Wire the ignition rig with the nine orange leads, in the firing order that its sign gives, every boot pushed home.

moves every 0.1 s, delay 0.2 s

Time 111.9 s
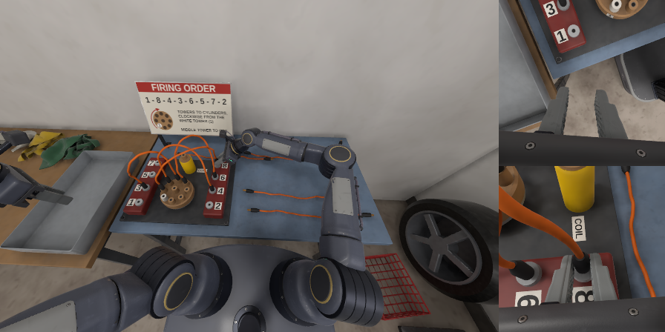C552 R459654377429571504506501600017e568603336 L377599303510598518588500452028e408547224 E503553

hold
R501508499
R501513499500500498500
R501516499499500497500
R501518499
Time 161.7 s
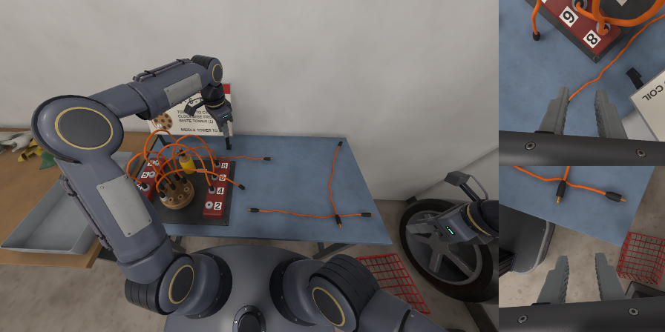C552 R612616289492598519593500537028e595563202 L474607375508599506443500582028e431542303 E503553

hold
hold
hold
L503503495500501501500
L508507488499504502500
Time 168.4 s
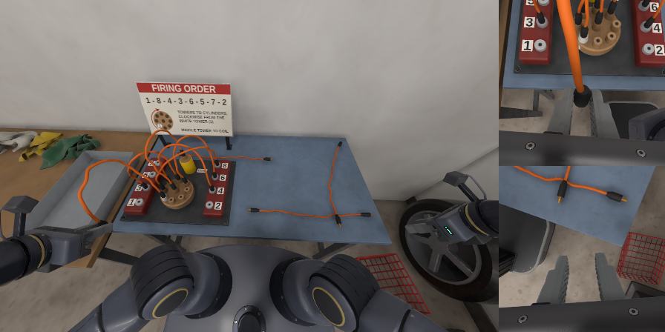C552 R612616289492598519593500537028e595563203 L403609288511581558599498484017e386619203 E503553

L449535530505523499500e488486512
L450535531505523498500e481480520
L453537528504521498500e478478526
L459538524503518499500e478481529
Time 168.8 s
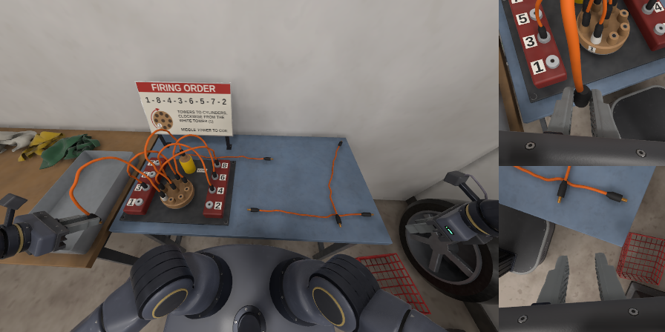C552 R612616289492598519593500537028e595563203 L382621298533576556587498451017e385620205 E503553

L470538520502514499500e481485526
L483537518502509500500e488490520
L499531518501504501500e493487512
Re501502499 L514526521e496482507
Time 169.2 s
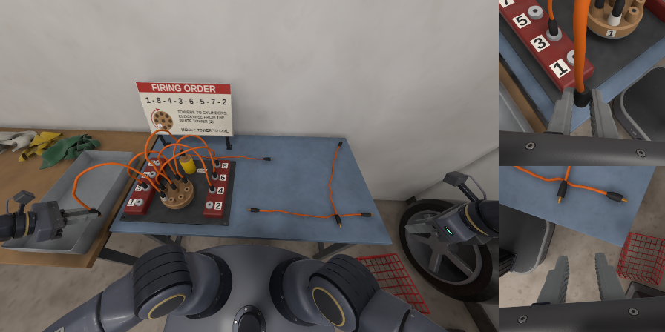C552 R612616289492598519593500537028e595563203 L366638308551571548569499428017e376613216 E503553

L526516524e497483507
L532508528
L531501528
L527501525
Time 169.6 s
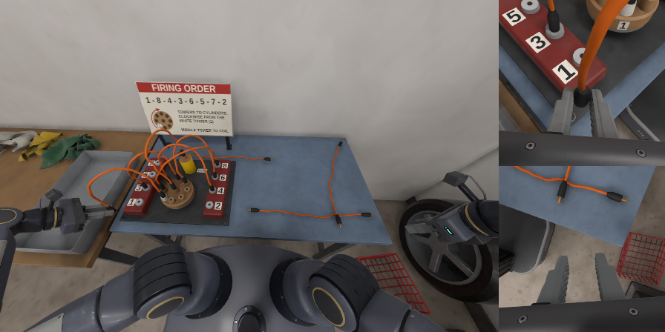C552 R612616289492598519593500537028e596564203 L370649317553571546567500425017e374608220 E503553

L519500517
L512499511
L506499505
L502500502
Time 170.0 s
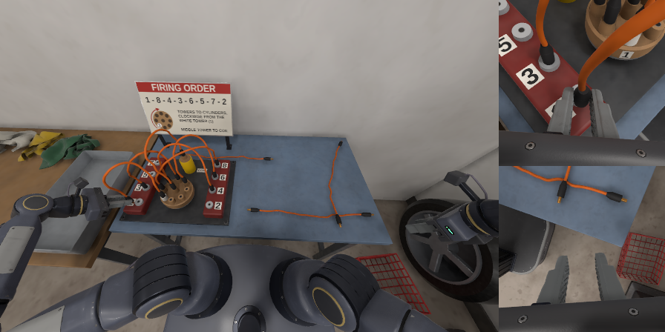C552 R612616289492598519593500537028e596564203 L381649327552571547567500425017e372606224 E503553

hold
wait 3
L501499501
L501500502
hold
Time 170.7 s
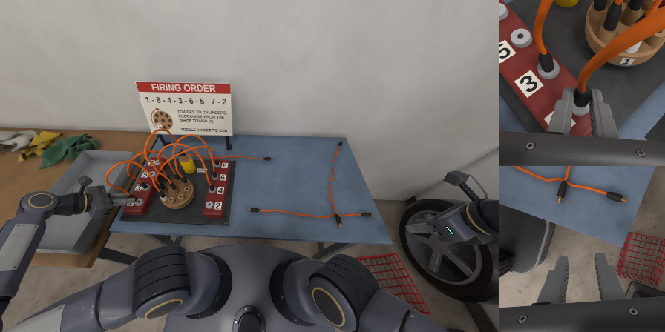C552 R612616289492598519593500537028e596564203 L383649328552571547567500426017e372606225 E503553

hold
hold
L502502500500500499500
L502505500501500499500
L502507500
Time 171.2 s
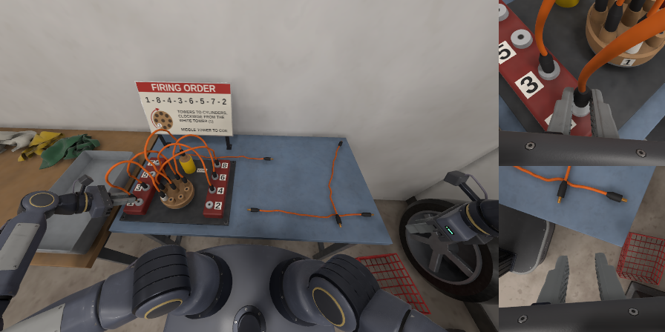C552 R612616289492598519593500537028e596564203 L383649329552571547567500426017e372606226 E503553

L501507500
L500509500
L500511501499500501500e499499502
L501509500e499496503
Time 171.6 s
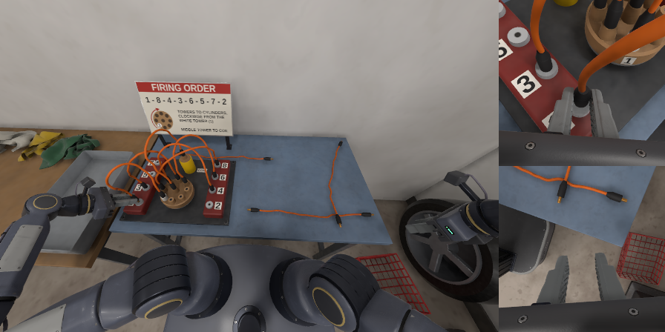C552 R612616289492598519593500537028e596564203 L384652329553570547567500426017e372608225 E503553

Le500496500
hold
hold
L501508500
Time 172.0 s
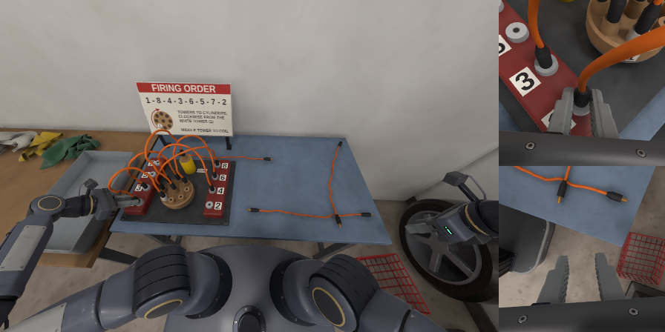C552 R612616289492598519593500537028e595564203 L383654329553570548567500426017e371608226 E503553

L501513500498500501500
L501516500
L501518500
L501518500497500502500
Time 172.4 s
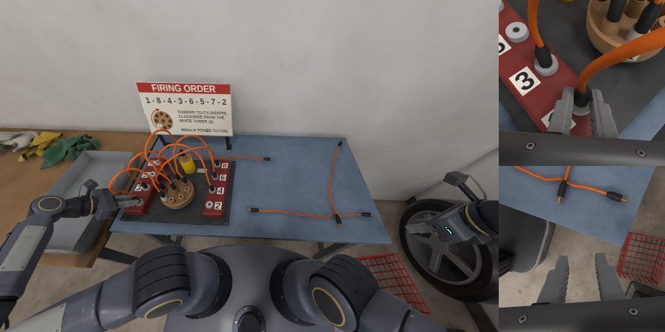C552 R612616289492598519593500537028e595564203 L383655329553570548567501426017e371608226 E503553

L501513500
L501508500498500501500
L501502500499500499500
L501499500
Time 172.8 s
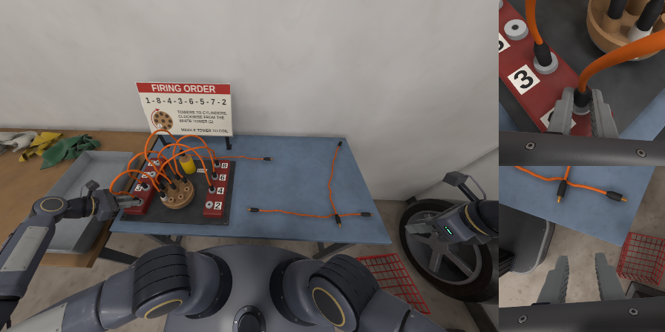C552 R612617289492598519593500537028e595564203 L383656329552570548567501426017e371609226 E503553

L501497500
L501497500500500499500
hold
hold
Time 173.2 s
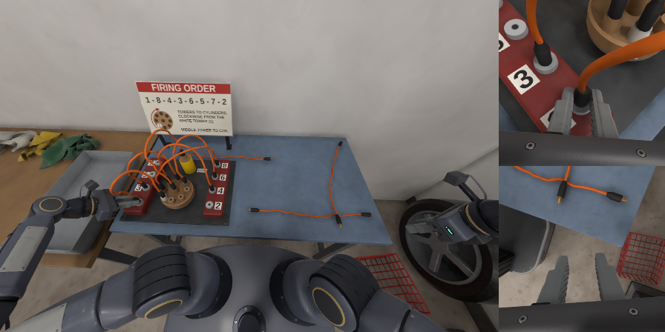C552 R612616289492598519593500537028e596564203 L383656329553570548567500426017e372608225 E503553

L501498500500501500511
L501499500
hold
hold
hold
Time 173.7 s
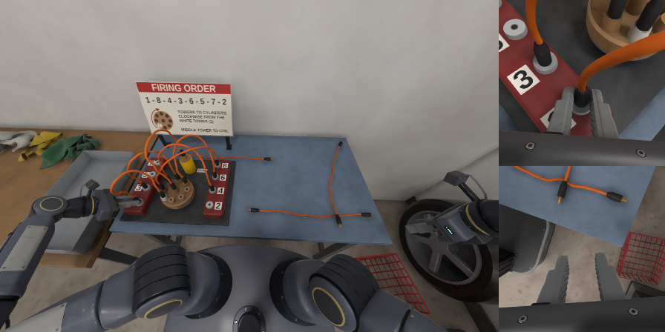C552 R612616289492598519593500537028e596564203 L384656329553571547566500425017e372608226 E503553

hold
hold
hold
R499504503497501499500 L498497498
R496510508494503498500 L495492495
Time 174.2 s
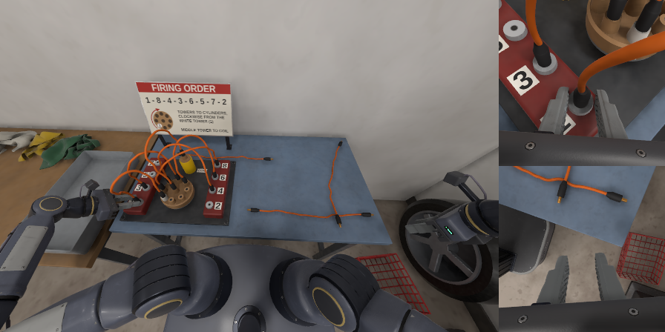C552 R612616289492598519593500537028e596564203 L383655329553570547566500425028e371608226 E503553

R492518515489505496500 L490485491
R490524519485507495500 L487479488
R489525520483507495500e498462559 L486478488
R489523518484507495500e493465562 L487480489
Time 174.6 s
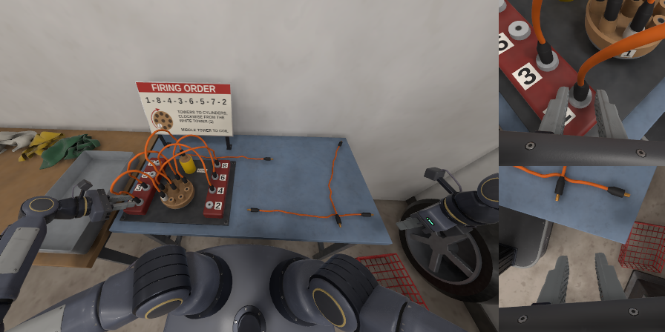C552 R610621293496600509595501532028e596558210 L381651326553570547566500425028e372607224 E503553

R490520517486506496500e478463567 L489482489
R490517514487505497500e455458576 L490483490
R492512511490504498500e435463578 L492487493
R496508509493504497500e434476570 L494490495
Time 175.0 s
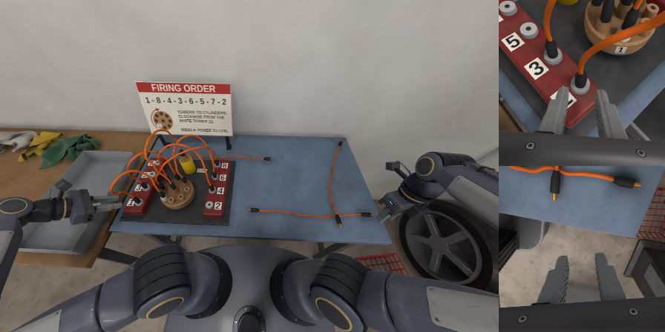C552 R605631300502599485597501523028e591541236 L375643321553570547566500425028e374603221 E503553

R498509508494503498500e451490560 L494491495
R497510508494503499500 L495491494
R496511507494503499500 L496490494
R496509507494503499500e489506532 L496491494
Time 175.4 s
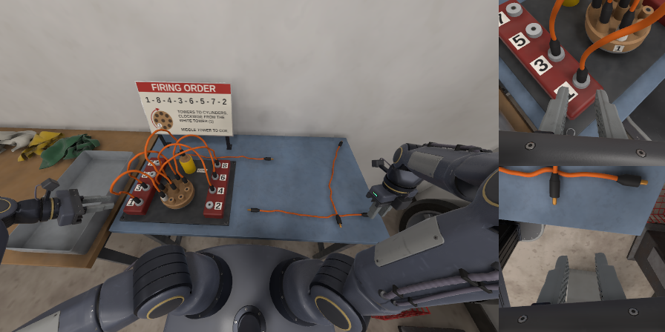C552 R603635304504597474598501518028e568530265 L373639319553570547566500425028e375601220 E503553

R496509507493502499500e493508528 L495491494
R492516514487505498500e489517549 L491484491
R485526523480508497500 L485474485
R482533527477510498500 L484468483498498502500
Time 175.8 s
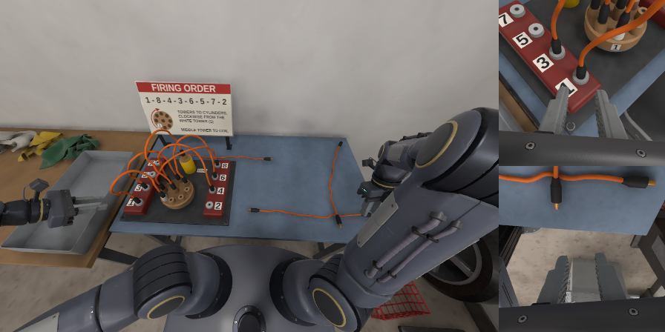C552 R601639307505593464599500514028e562533280 L370635316553570547566500425028e375599220 E503553

R482536526478510499500 L489466484496496504500
R486534520482508500500 L499464485492493508500
R491530513488505500500 L508465487488491511500
R495524507493503500500 L517463488484488514500
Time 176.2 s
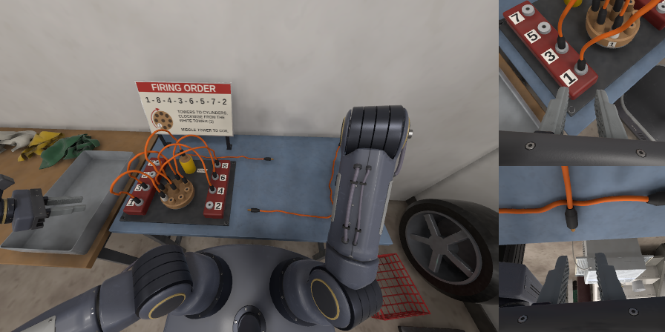C552 R594652318500577436600500500028e555551311 L364622310549574546569500428028e378591218 E503553

R498517502 L522464490481486515500
R500508500 L522467491481487514500e535445509
R501503499 L520471492483488512500e530456512
L515477494487491509500e522469511
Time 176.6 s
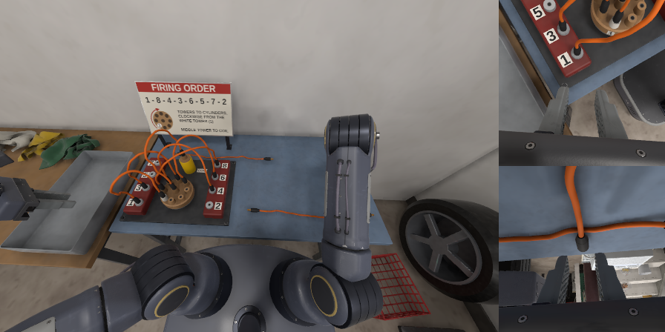C552 R591662321498571429600499496028e555564323 L371607306525591533581499442028e390569217 E503553

L511484495490494506500e515480510
L506492496495497503500e507491506
hold
hold
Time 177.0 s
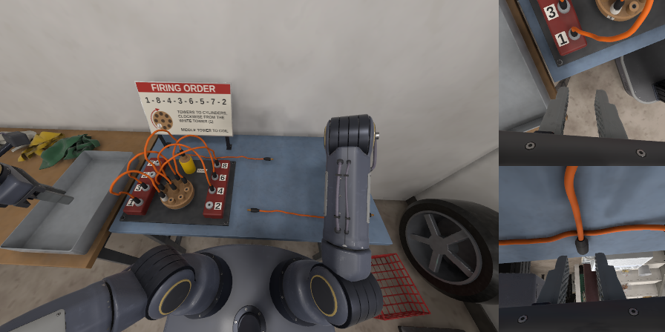C552 R591662321498571430600499496028e555564323 L376599304510598518587500452028e400554221 E503553

L500499499
hold
L501499499
hold
R502500499 L502499498
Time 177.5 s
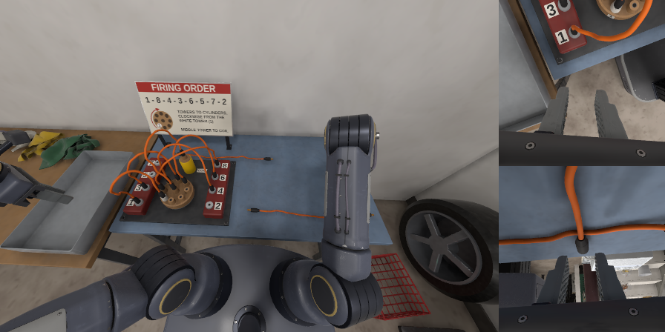C552 R591662321498571430600499496028e555564323 L377599303510598518588500452028e401554221 E503553

hold
L501499498
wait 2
R500504492
R500510484499500501500
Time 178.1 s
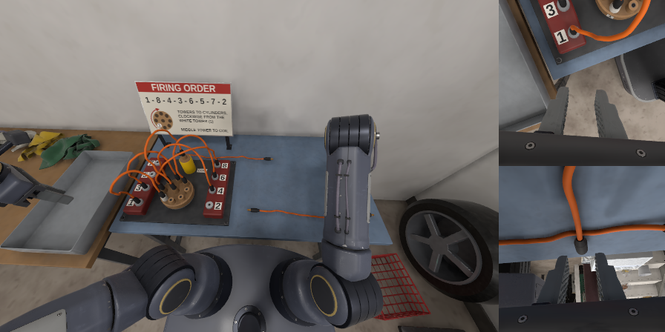C552 R592662321498571430600499496028e555564323 L377599303510598518588500452028e401554221 E503553

R499516478
R499519478e498506504
R500516484
R500511491
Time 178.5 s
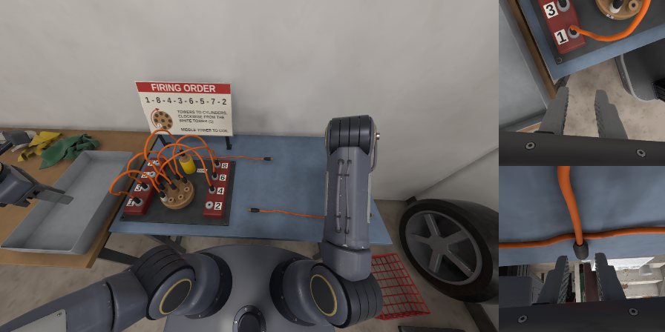C552 R591667315497570429600500496028e555565323 L377599303510598518588500452028e401554221 E503553

R500506496
R500502498
hold
hold
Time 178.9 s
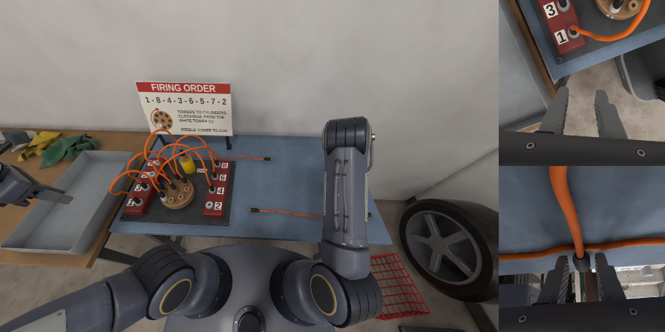C552 R591671311497570429600500496028e555567325 L377599303510598518588500452028e401554221 E503553

R501499499500499500472
hold
hold
hold
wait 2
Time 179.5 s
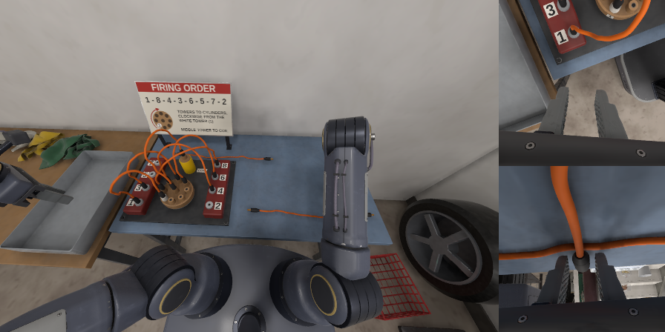C552 R591671311498570429600500497024e555567325 L377599303510598518588500452028e401554221 E503553

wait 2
R499495499501500500500
R497490500503500500500
R491483500507500500500
R483477501512499500500
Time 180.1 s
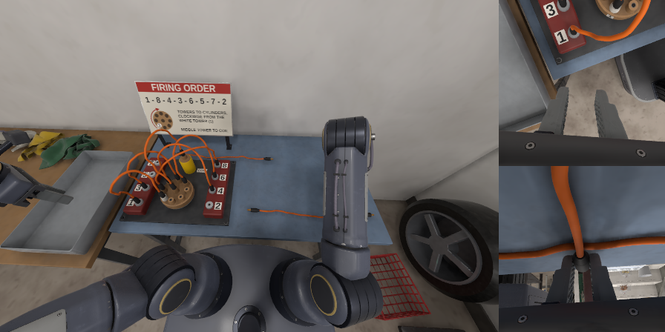C552 R591670311498571429600500497016e555566324 L377599303510598518588500452028e401554221 E503553

R472472502518499500500
R464471503524498500500
R458471504528498500500
R455471505530497500500e496451416
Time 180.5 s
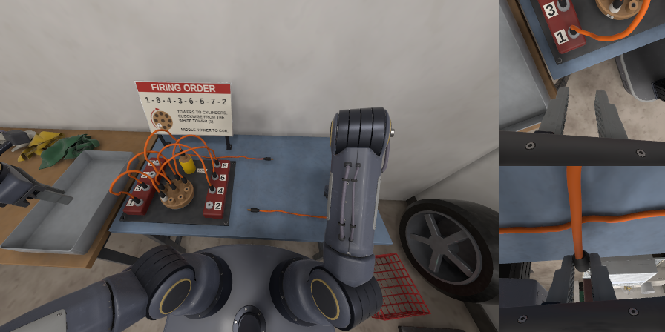C552 R584662312499581442600500498016e551552313 L377599303510598518588500452028e401554221 E503553

R454471505531497501500e512461409
R454471505530497501500e537474408
R458473505528498501500e560492419
R460474505526498502500e577509437 L501499499500500500500
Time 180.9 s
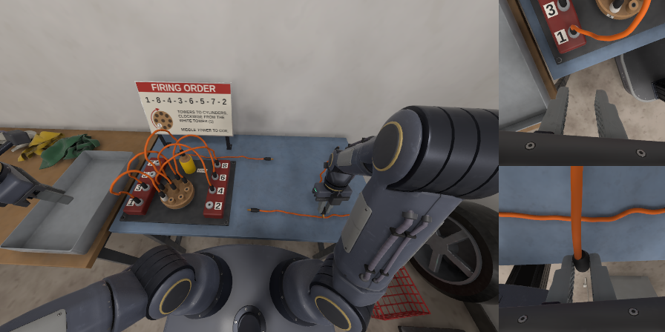C552 R566650315501598481600500502016e551531279 L377599303510598518588500452028e401554221 E503553

R459473505526498502500e584523457
R458471507528498502500
R456468508530498503500
R453466507530497503500
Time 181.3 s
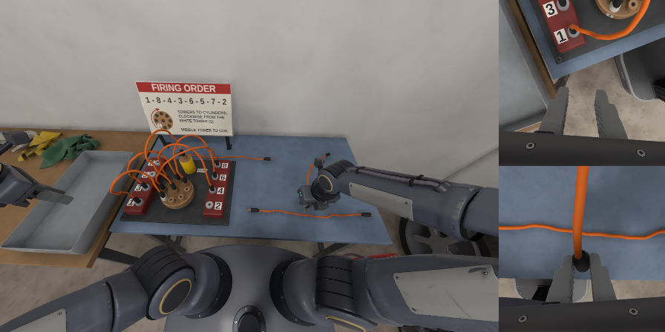C552 R548639317499598519600500506016e579533252 L377599303510598518588500452028e401554222 E503553

R450466508527496503500
R446470509522493503500
R442474511516490503500
R438479513510487503500
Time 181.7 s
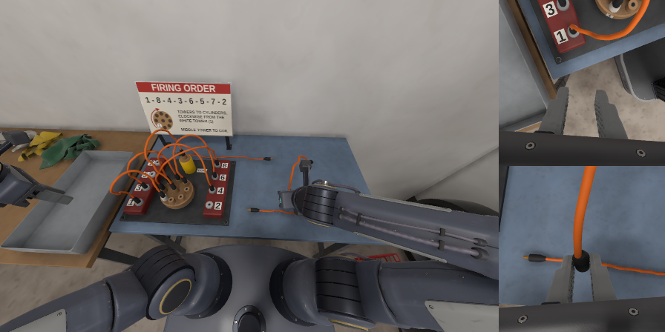C552 R529625320495582556599499510016e589538250 L377599303510598518588500452028e401554222 E503553

R437484513504485502500
R435487509501483501500
R436490503500483501500e455491504
R436492495500483501500
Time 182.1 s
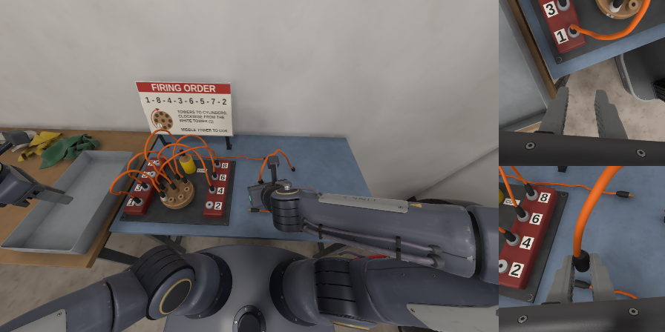C552 R504617325481572567596500527016e572531254 L377599303510598518588500452028e401554221 E503553

R435493489501483500500
R436495485500483500500
R439499486500484501500
R447505493500487501500 L502499500
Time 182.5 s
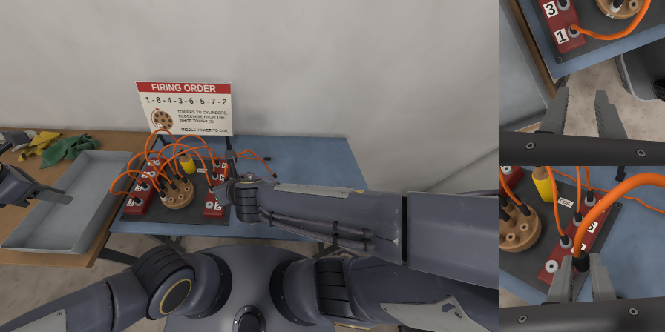C552 R477613323466572560587500549016e554528256 L377599303510598518588500452028e401554221 E503553

R454513502500490501500
R464521512500494500500
R470528520500497500500
R476532525
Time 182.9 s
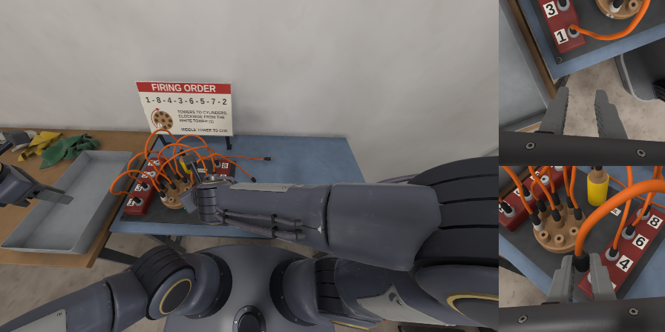C552 R454615320455572553576500565016e538529260 L377599303510598518588500452028e401554221 E503553

R478534527
R480534527
R482530524
R486525520
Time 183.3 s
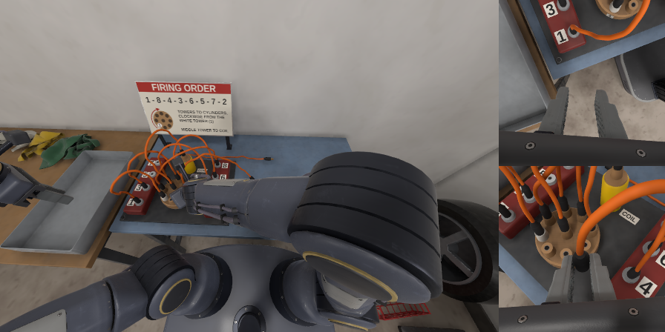C552 R442629328453572551574500567016e518535266 L377599303510598518588500452028e401554221 E503553

R490518515
R494511510
R497505506
hold
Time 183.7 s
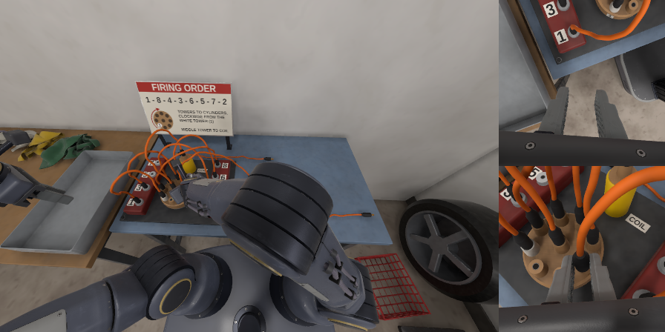C552 R435640336454572551574500567016e505542269 L377599303510598518588500452028e401554221 E503553

R501500500
hold
hold
R501503501501500500500
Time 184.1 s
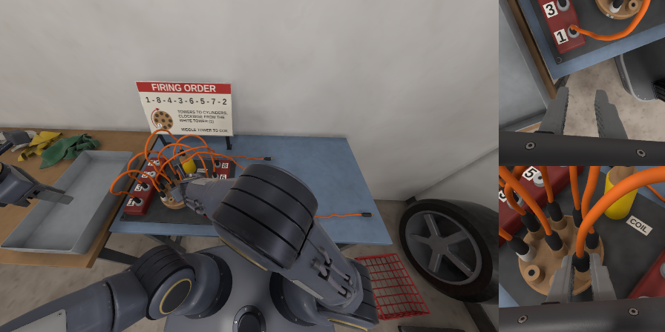C552 R434641338453572551574500567016e503544270 L377599303510598518588500452028e401554221 E503553

R500506501502500501500
R500507500
R501506500
R502509500
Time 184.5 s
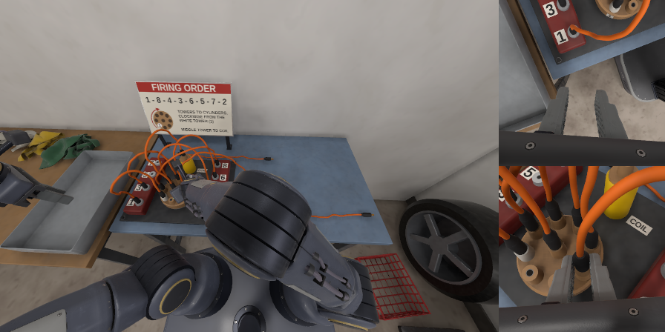C552 R434643338453571552574500567016e500545268 L377599303510598518588500452028e401554221 E503553

R501511500500500499500
R501508500
hold
hold
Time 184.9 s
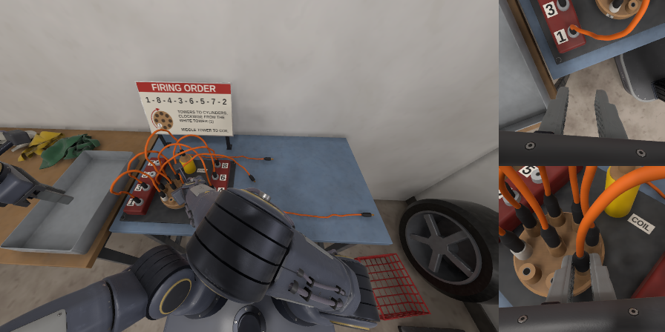C552 R434645339453571553574500567016e496548265 L377599303510598518588500452028e401554222 E503553

hold
R501509500499500499500
R501514500
R501518500498500498500
R501520501
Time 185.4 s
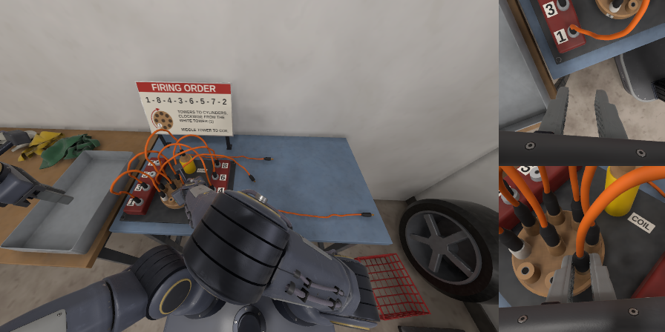C552 R433646339453571553574499567016e495549265 L377599303510598518588500452028e401554222 E503553

R501520501497500497500
R501516500
R501509500499500499500
R501503500500500500500
